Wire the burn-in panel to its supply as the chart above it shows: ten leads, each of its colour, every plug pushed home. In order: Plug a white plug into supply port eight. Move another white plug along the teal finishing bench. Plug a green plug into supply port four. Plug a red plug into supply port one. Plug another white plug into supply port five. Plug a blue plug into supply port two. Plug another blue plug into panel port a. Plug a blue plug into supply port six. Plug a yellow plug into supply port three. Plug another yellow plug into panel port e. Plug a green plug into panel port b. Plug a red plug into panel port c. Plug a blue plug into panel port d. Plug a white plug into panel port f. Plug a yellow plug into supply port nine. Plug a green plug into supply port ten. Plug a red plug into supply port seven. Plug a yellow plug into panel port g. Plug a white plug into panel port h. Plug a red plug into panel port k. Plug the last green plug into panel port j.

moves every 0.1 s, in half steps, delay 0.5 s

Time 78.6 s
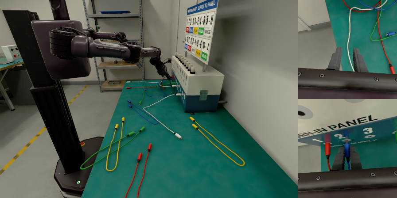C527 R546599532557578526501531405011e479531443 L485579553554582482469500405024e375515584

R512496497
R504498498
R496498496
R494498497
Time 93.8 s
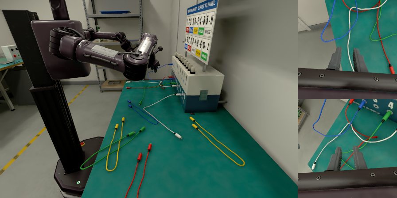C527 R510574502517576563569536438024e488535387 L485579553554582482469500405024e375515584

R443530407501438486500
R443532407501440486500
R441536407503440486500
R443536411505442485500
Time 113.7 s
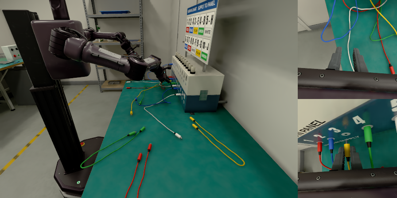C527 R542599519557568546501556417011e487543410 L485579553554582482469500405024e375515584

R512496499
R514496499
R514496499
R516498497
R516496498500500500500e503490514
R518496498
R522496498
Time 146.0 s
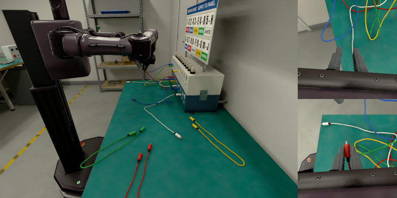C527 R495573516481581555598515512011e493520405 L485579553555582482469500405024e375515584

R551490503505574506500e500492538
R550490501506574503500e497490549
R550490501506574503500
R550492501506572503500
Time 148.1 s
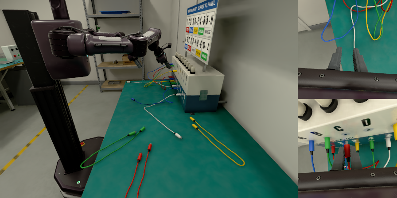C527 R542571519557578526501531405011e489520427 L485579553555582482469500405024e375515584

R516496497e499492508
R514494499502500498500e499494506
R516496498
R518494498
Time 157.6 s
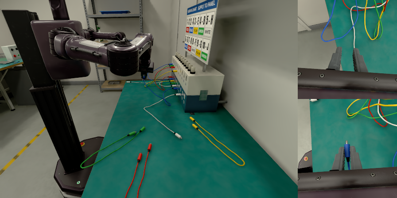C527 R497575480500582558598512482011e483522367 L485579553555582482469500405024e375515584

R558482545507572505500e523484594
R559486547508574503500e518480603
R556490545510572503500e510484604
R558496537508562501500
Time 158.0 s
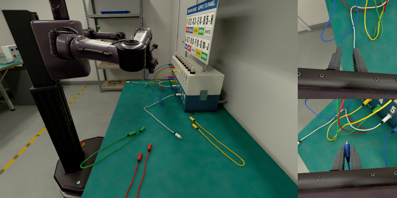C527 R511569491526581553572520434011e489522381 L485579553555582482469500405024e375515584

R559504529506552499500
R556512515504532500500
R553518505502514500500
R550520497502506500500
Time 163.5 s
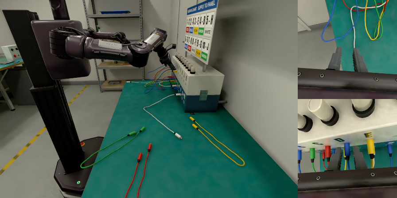C527 R547571506556579526501531405024e490530416 L485579553555582482469500405024e375515584

Re473544517
Re471540517
Re473538515
Re475532512
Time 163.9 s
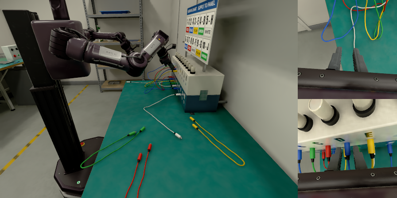C527 R547571507556579526501531405024e486542420 L485579553555582482469500405024e375515584

Re475530510
Re477526508
Re478522506
Re482518504
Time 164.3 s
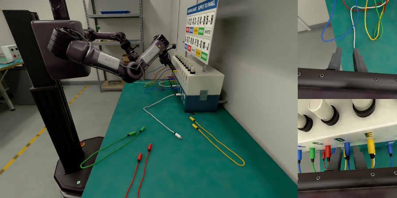C527 R547571507556579526501531405024e478554424 L485579553555582482469500405024e375515584

Re484516503
Re484514505
Re484512505
Re486510505
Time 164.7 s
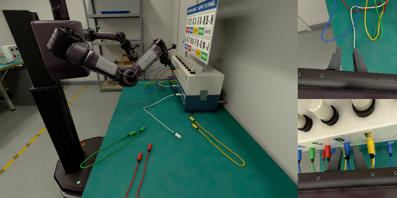C527 R547571507556579526501531405024e473560426 L485579553555582482469500405024e375516584

R500498496
R489494495e490508505
R473484492
R455478486
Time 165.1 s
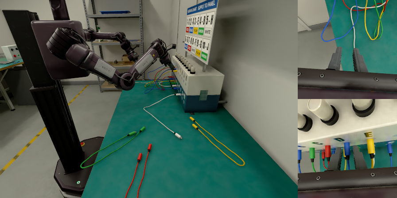C527 R547571507556579526501531405024e468565427 L485579553555582482469500405024e375515584

R443472473498504500500
R449478453498508500500
R465492429496514500500
R481506407494518501500
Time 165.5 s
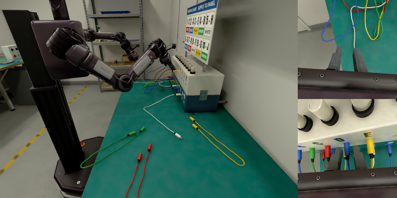C527 R547571506556579526501531405024e466567428 L485579553555582482469500405024e375515584

R494514394492522501500
R499518388492524501500
R501520385492524501500
R501520385492524503500
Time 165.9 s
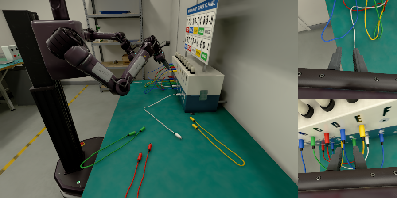C527 R536566501557579524499530405024e462572424 L485579553555582482469500405024e375515584

R499522388492524503500
R499524388492524503500
R499522388492524503500
R499522388492524503500
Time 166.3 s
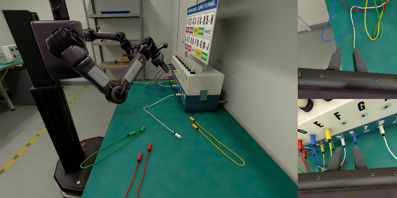C527 R534568479559580511484526405024e460576411 L485579553555582482469500405024e375515584

R499524388492524503500
R500526390492524503500
R500526390492524505500
R500526390492522505500
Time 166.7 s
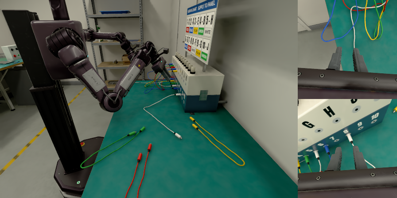C527 R534573455559581496467520408024e456579397 L485579553555582482469500405024e375515584

R500528390492522505500
R500528390492524505500
R500530392494524505500
R500530392494524505500
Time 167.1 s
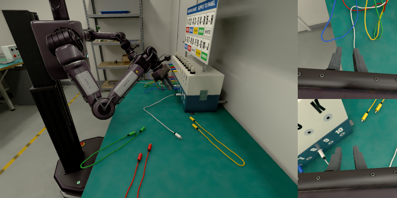C527 R534579430555581482450514414024e450580384 L485579553555582482469500405024e375515584

R498532392494522505500
R498532398494520505500
R498530412494518505500
R498530434496514502500
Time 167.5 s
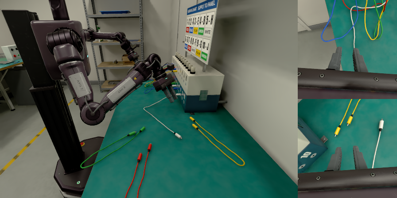C527 R534585406547582468436508424024e443579374 L485579553555582482469500405024e375515584

R498532460498510502500
R498526480
hold
hold
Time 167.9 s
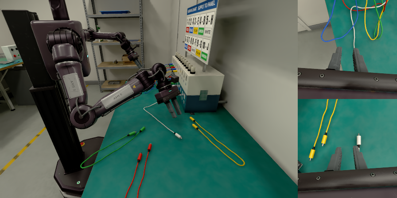C527 R534593380537582457423502437024e436578367 L485579553555582482469500405024e375515584

R498498500
hold
hold
hold
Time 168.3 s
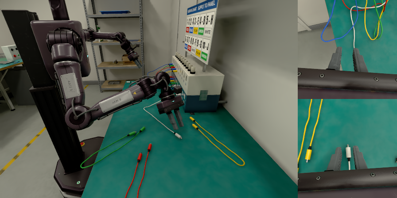C527 R534599373533582454419500442024e435577365 L485579553555582482469500405024e375515584

R498498502
hold
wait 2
R498512498
R498526498
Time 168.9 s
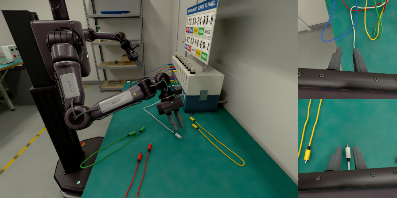C527 R534600373533582454419500441024e435577365 L485579553555582482469500405024e375515584

R500532498
R500532498
R498528500
R498524500
R498514498
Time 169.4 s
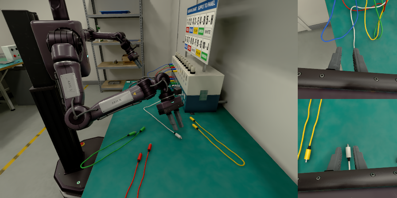C527 R534602373533582454419500441024e434577365 L485579553555582482469500405024e375515584

hold
hold
R498498500500500500476
hold
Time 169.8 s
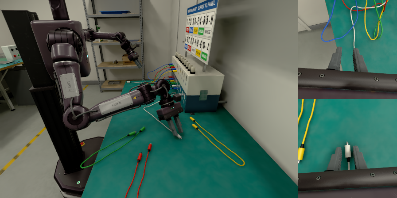C527 R534608373533582454419500441024e433577364 L485579553555582482469500405024e375515584

hold
hold
hold
hold
hold
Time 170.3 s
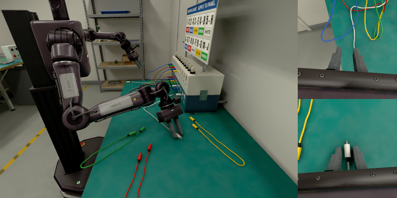C527 R534610373533582454419500441024e433577364 L485579553555582482469500405024e375515584

hold
R498480500
R498458504
R501442514500496498500
R503434530500492500500
R503428550500486500500
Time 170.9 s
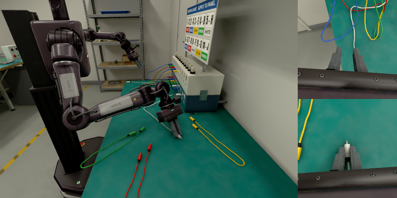C527 R534610373533582454419500441011e433577364 L485579553555582482469500405024e375515584

R502426568500480500500
R504428580500478500500e540506536
R504432586500478500500
R503442592500476500500
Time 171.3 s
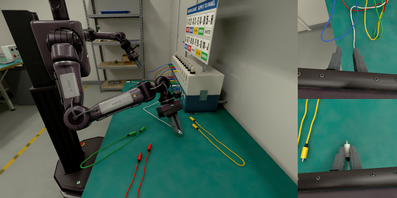C527 R534602374534582454420500440011e434577365 L485579553555582482469500405024e375515584

R499454599500474500500
R499464600500474500500
R498470605502474500500
R498474607502472500500
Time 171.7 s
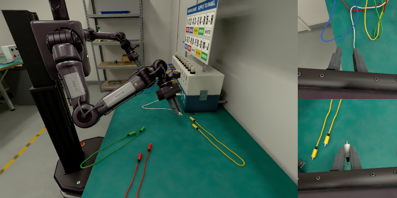C527 R536584391541582460430500429011e444578372 L485579553555582482469500405024e375515584

R498478607500472500500
R498480607500474500500
R498480607502472500500
R498484607502472500500
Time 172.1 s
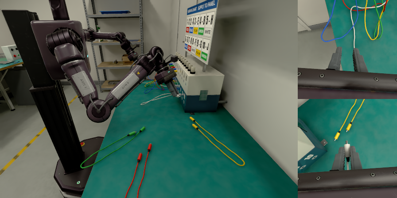C527 R536575413548582468445499416011e452578382 L485579553555582482469500405024e375515584

R496486607502472500500
R498486607502472500500
R498488607502472500500
R500492602500474500500
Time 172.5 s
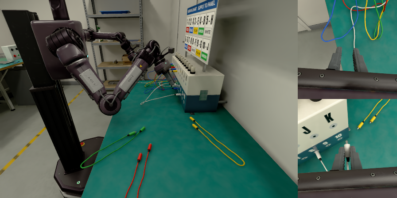C527 R536570437553582478463499407011e459576394 L485579553555582482469500405024e375515584

R503496592500476500500
R512506567502482500500
R522516542502488500500
R528522519
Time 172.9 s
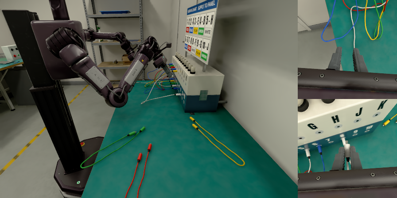C527 R535567458556582489481500402011e463575403 L485579553555582482469500405024e375515584

R528522503
R518512496
hold
R500498498
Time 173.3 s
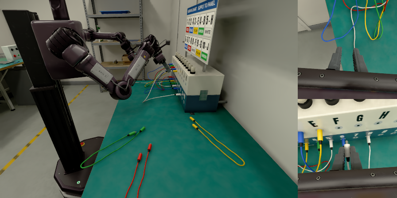C527 R537567479557582499498499400011e466571415 L485579554555582482469500405024e375515584

hold
hold
R506498497
R512496497500500498500
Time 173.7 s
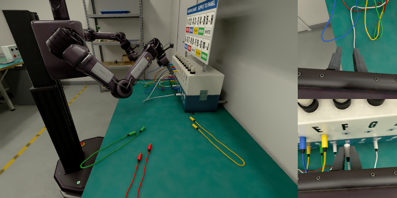C527 R542572482557582500501500400011e467570415 L485579553555582482469500405024e375515584

R514496497
R514498497
R516498497
R516498498
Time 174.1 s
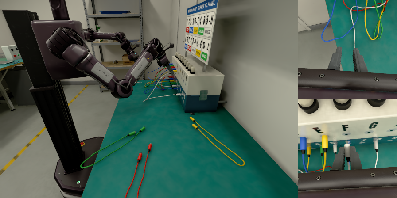C527 R543572482557582500501500400011e467570416 L485579553555582482469500405024e375515584

R516498498
R520496498
R520496498
R520496498
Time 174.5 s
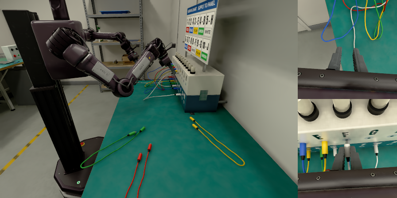C527 R546571482558582500501500400011e468569416 L485579553555582482469500405024e375515584

hold
hold
R506498497
R496498498
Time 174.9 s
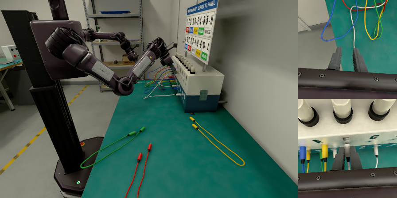C527 R548571482556583500501499400011e469568417 L484579553555582482469500405024e375515584

hold
R496498496
hold
hold
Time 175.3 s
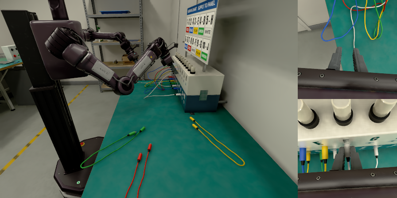C527 R548571482556583500501499400011e469567418 L484579553555582482469500405024e375515584

R496498498500500500513
hold
hold
hold
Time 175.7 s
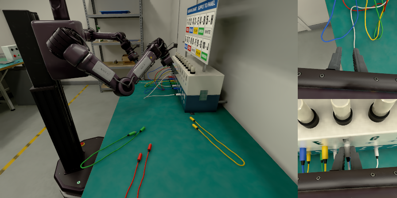C527 R548571482558582500501500400011e469568416 L485579553555582482469500405024e375515584

hold
hold
hold
hold
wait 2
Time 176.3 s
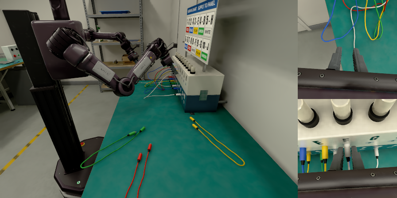C527 R548571482558582500501500400024e469568416 L485579553555582482469500405024e375515584

R500498496
R499498494
hold
hold
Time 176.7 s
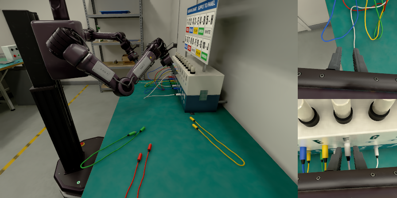C527 R548571482558582500501499400024e469568416 L485579553555582482469500405024e375515584

hold
R482490498
R464480497
R445472491502498498500
R436470482502498496500
R439478470499496492500e477524472
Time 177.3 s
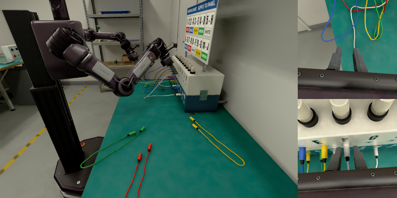C527 R548571481558582500501499400024e469568416 L485579553555582482469500405024e375515584

R448486459499494486500e474526456
R457492448500492484500e472526438
R463496443500492482500e471522424
R466500443502492482500e468516419
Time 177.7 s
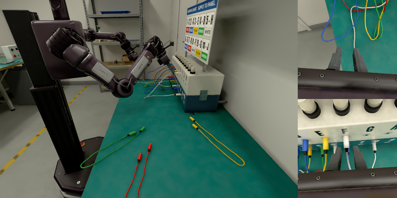C527 R539567480559581501502500400024e466571414 L485579553555582482469500405024e375515584

R466500443502490482500
R466500443502490482500
R466500443502492482500
R471498450502494484500
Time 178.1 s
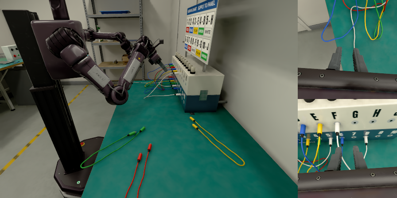C527 R528564471567574505507500400024e459577401 L485579553555582482469500405024e375515584

R476498460501494488500
R486500477499496494500
hold
hold
